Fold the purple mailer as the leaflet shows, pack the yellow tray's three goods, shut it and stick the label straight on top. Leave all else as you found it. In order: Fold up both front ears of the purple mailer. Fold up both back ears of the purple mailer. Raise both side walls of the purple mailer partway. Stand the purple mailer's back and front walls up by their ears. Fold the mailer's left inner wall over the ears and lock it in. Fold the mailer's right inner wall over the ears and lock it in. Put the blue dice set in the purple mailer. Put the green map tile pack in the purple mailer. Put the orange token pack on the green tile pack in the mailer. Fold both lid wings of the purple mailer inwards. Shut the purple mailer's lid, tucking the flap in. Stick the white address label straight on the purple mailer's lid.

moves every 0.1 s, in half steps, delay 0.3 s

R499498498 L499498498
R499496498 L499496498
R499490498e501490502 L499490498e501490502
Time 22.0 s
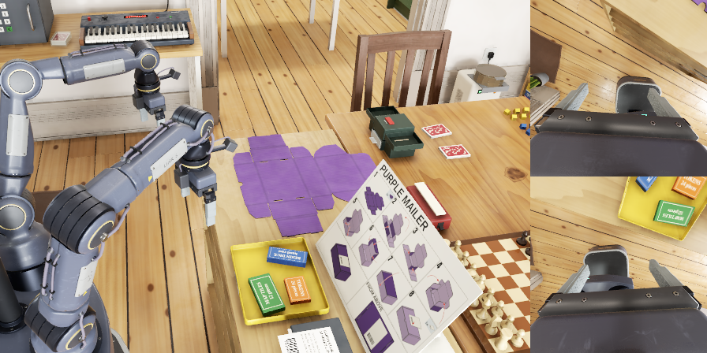C538 R466704477500600500556500417110e426651410 L423713574500600500557500418110e353655538

R497480499e500480500 L499480498e501480502
R497472499e500470500 L497470499e500470500
R499464498e500464500 L497462499e502464499
R499454498e501460502 L499456498e503460501
R499448498e501460502 L499450498e503460501
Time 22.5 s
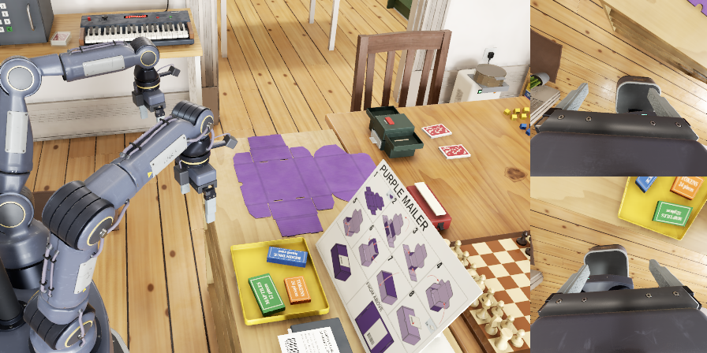C538 R466700477500600500556500417110e426649411 L423709574500600500557500418110e353652538

R499448498e501458502 L499448498e503460501
R499456498e501458502 L499454498e503460501
R499460498e501460502 L499460498e501460502
R497460499e501460502 L499460498e501460502
R497458499e501460502 L499456498e503460501
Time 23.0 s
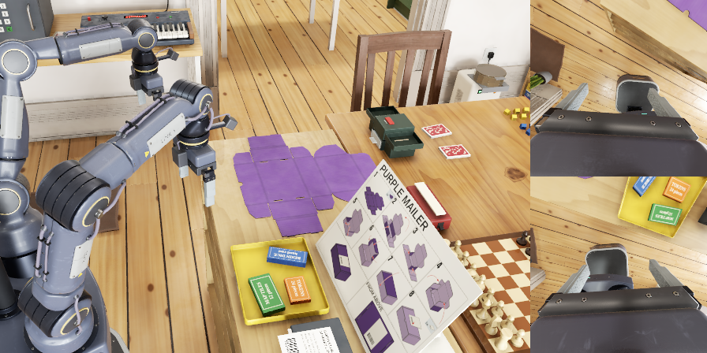C538 R466688477500600500556500417110e426638411 L423697574500600500557500418110e354642537

R499458498e501460502 L497458499e502460499
R499460498e501460502 L499462498e501460502
R499460498e501460502 L499460498e501460502
R499460498e501460502 L499460498e503460501
R499458498e501458502 L499456498e503458501
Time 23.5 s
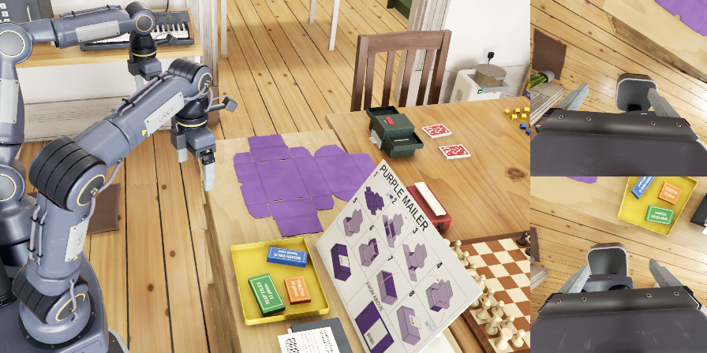C538 R466676477500600500556500417110e426627411 L423686574500600500557500417110e354630537

R497456499e501458502 L499456498e501458502
R497454499e501458502 L497454499e501458502
R499456498e501458502 L497456499e502458499
R499458498e501458502 L499456498e502458499
R499460498e501460502 L499460498e501460502
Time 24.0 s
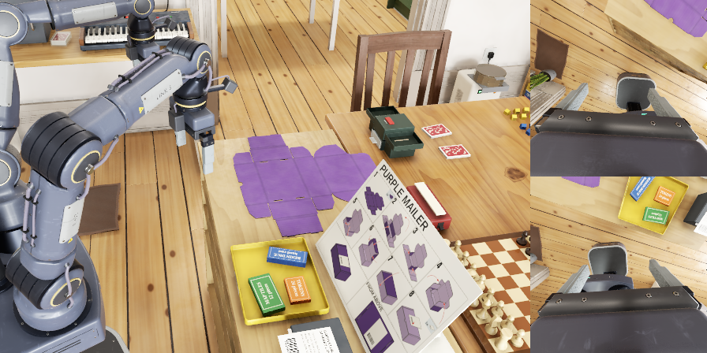C538 R466665477500600500556500417110e426616411 L423674574500600500557500417110e354619538

R499458498e501460502 L499458498e501460502
R499460498e500460500 L499460498e501460502
R499460498e500460500 L499460498e503460501
R497458499e500460500 L497460499e502460499
R497458499e501460502 L499458498e500460500
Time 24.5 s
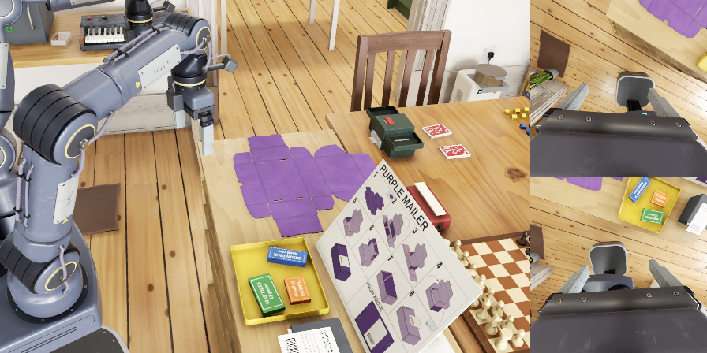C538 R466654477500600500556500417110e426604411 L423663574500600500557500418110e354608538

R499462498e500458500 L499460498e501460502
R499470498e502458499 L497468499e501458502
R496480498e502470499 L497480499e501470502
R498490497 L499490498
hold
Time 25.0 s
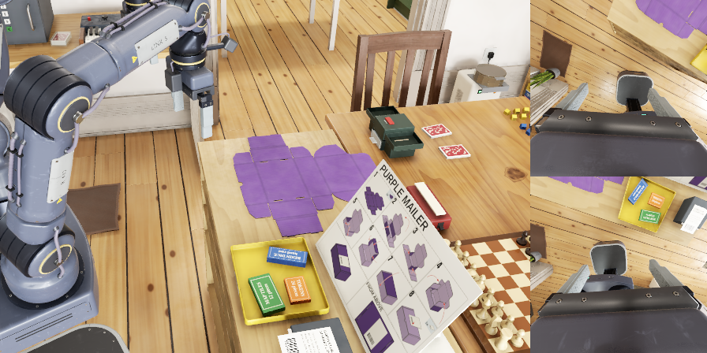C538 R466643477500600500556500417110e426593411 L423652574500600500557500418110e354596538

hold
hold
hold
B503502498
B509507491
B518515482
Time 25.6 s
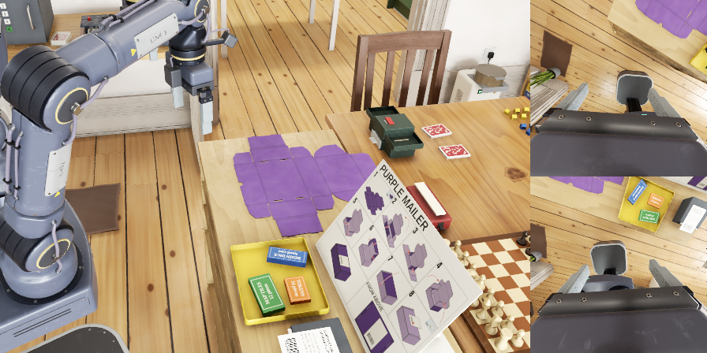C538 R466642477500600500556500417110e426589410 L423651574500600500557500418110e354593538

B528522474
B536527467
B542531462
B547535457
B549537454
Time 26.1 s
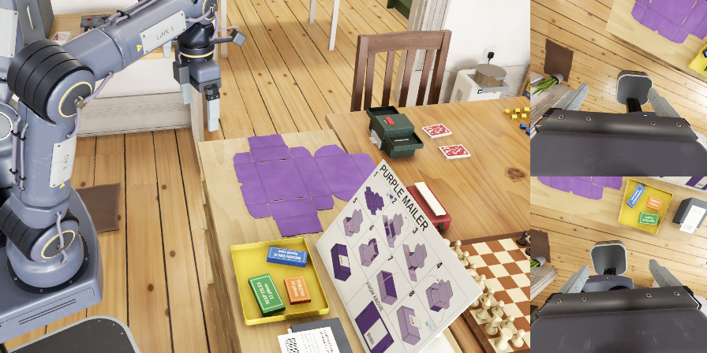C538 R471642482500600500551500414110e426589416 L434650581500600500551500414110e361593547

B550538453
B551538453
B548535456
B545533458
B539529464
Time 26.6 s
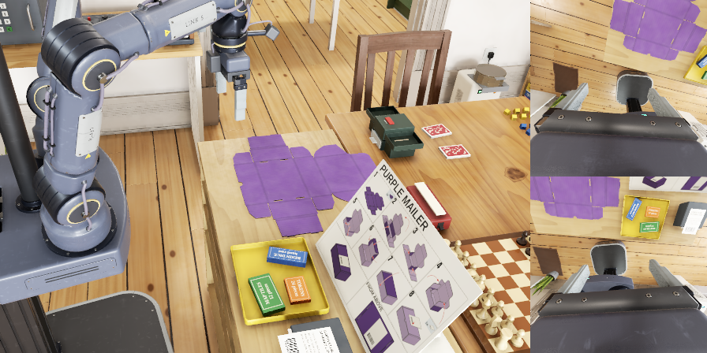C538 R487642493500600500535500406110e431589435 L468651597500600500536500407110e389593575

B531524471
B522518479
B513511487
hold
R497498495
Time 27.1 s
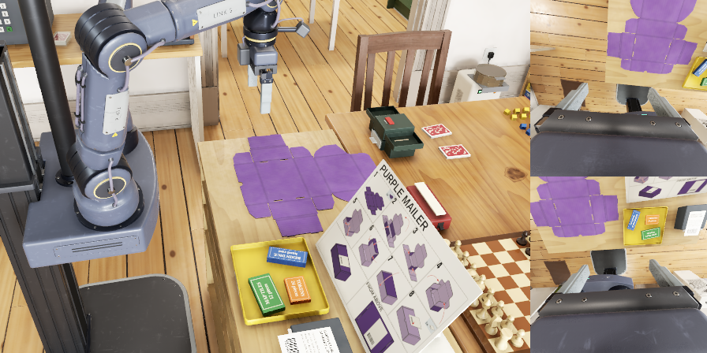C538 R500642500500600500522500403110e438589451 L496651606500600500523500403110e416593596

hold
L500500500
hold
hold
hold
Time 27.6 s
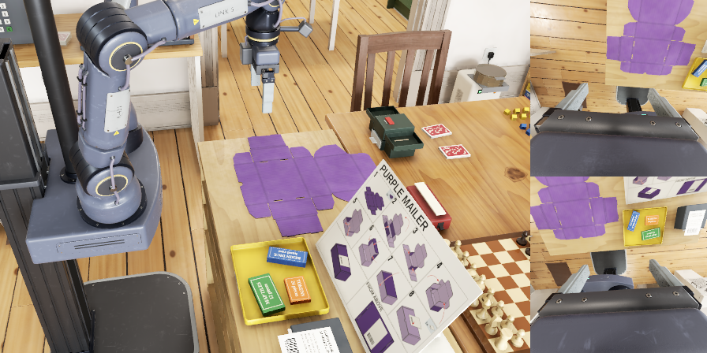C538 R501641500500600500521500402110e439589453 L498650605500600500521500402110e420593598

R498516501498484501493 L494514499501516502494
R499538506497466502482 L493532497502532503483
R501558509497450502500 L492548498502546503500
R501568509497442502469 L490558500502554503471
R500578510495438503500 L489566498503558505500
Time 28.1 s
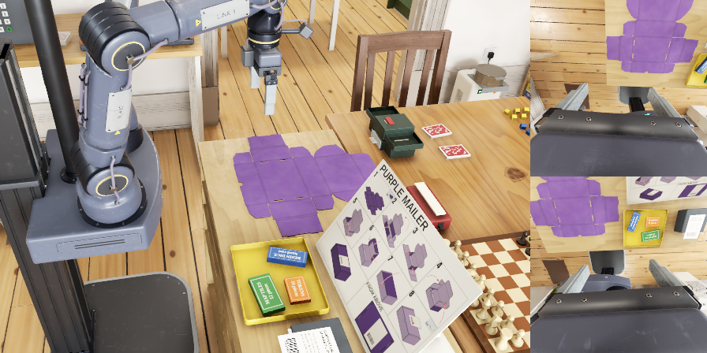C538 R502644501499600499529500404110e439589454 L498653606499600501513501401110e420593599

R502586513494436502482 L489574498503560505472
R503596515494436502500 L487580499502560503500
R501606516495436503487 L486590497502560503486
R503612518495440503500 L485598496503558505500
R505614518497446502488 L485606496503556505487
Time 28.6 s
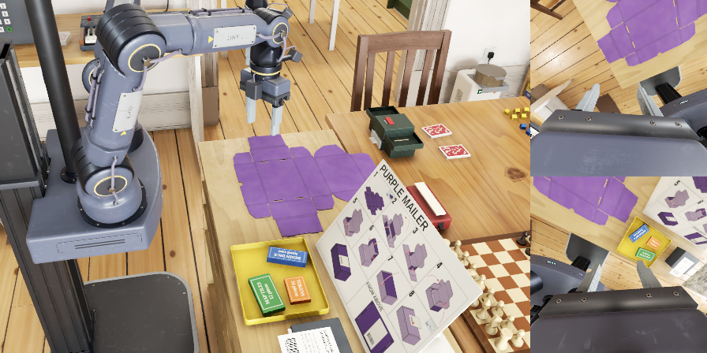C538 R503666504499600494576497435065e445591456 L496671606496600505461503408068e421594601

R505616518497452502500 L486608497502550503500
R504616519497456502489 L485608496504546502488
R504614519498462501500 L483608497504540502500
R504612517498466501490 L485606496501536502490
R504612517497470499500 L486606497501532502500
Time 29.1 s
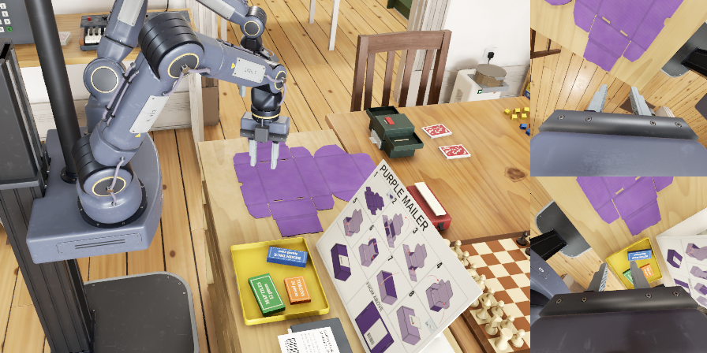C538 R504698509500599489598498482034e460597463 L492700605495599510420502440035e428598604

R504614519498474501493 L486608497501530502493
R503598518500478500500 L488592496501524502500
R502584513500482500497 L488578496501518502496
R502564510500486500500 L491560497502514499500
R500548507500490500500 L493544497502510499500
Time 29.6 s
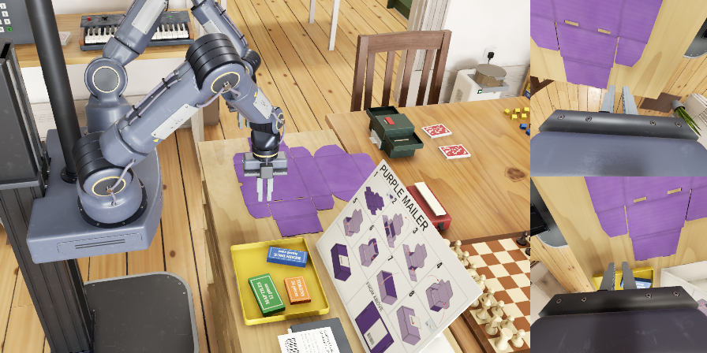C538 R506729514501599486599500512012e478610476 L489730604496599512405500469013e442608607

R499524503 L494522499
L497506499500502500500
hold
hold
hold
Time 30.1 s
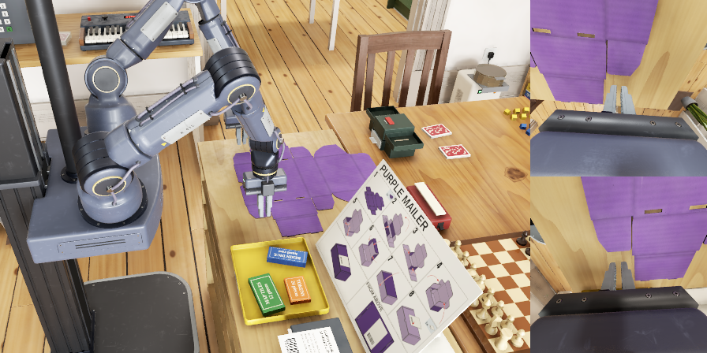C538 R506743517503599486598500522009e486621484 L487743604497599514402500478007e452616606

hold
L499496498
hold
R497498499
hold
L497498499
R499498498
R497514499 L498514497
R495540503500498500500 L495540493
R496546508 L496546491
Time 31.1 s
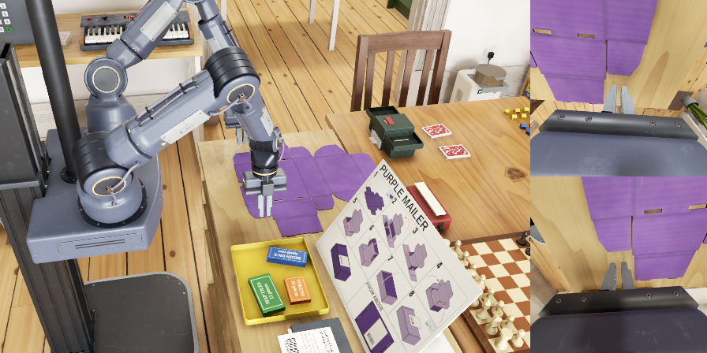C538 R506743517503599486598500521009e486620484 L487743604497599514402500478007e451616606

R497524509 L499524488500498500500
R496504508 L499502488
R497500507 L500498490
R497498507 L499496496
R497494507502500499500 L499494496
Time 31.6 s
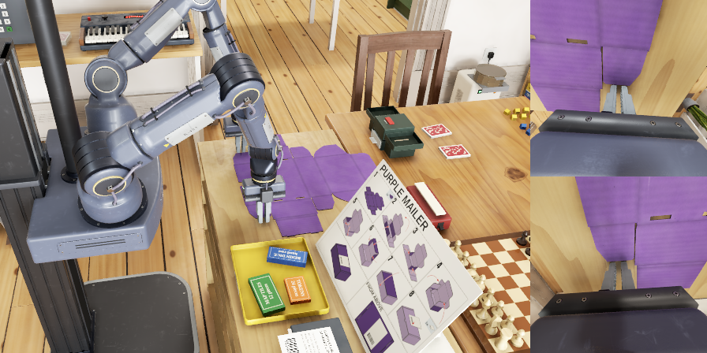C538 R506750518503599486597501522009e488625488 L487750602497599514403500478007e457621604

R497490507499500498500 L501488494503500501500
R498484504493500497500 L500484493508500502500
R499480506488500496500 L502482492513500501500
R497480507485500496500 L502480492517500503500
R496480508482498495500 L500480490518500505500
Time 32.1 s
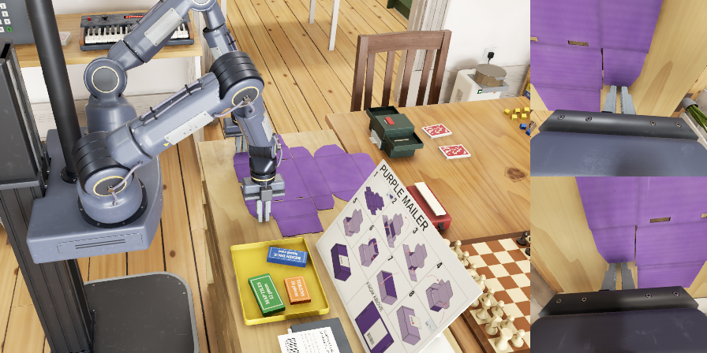C538 R506749519503599485598500522009e487625489 L487749601496599515403500477007e457620603

R497480509482498495500 L500480490517502503500
R496482505488500496500 L499484496513502501500
R499490496497500499500 L497490502503500501500
R501508484508500502500 L494508512493500500500
R501534487519500504500 L496534512481500496500
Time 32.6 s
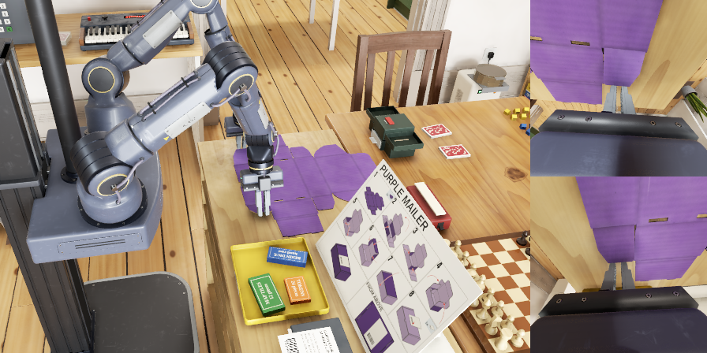C538 R506744519507595469597500522009e484623498 L487744600493595531402500478007e459617591

R500538493522500507500e526520457 L499538506477500494500
R498520504518500505500e519514465 L501520494482500495500
R496500508517500503500 L499502488485500496500
R494488509519500504500 L499490491481500496500
R497482509522500504500 L500482490478500496500
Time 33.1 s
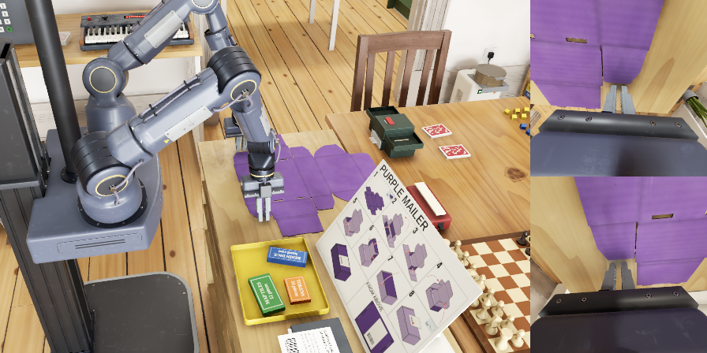C538 R506749518505597478597500522009e487625493 L487749602495597522402500478007e459620598

R497476514525500505500 L503476486477500494500
R494472519525500505500 L502472479477500494500
R492470527526500506500 L505468472474500494500
R491470536518500505500 L507470464482500495500
R489476547503500501500 L509476453499502498500
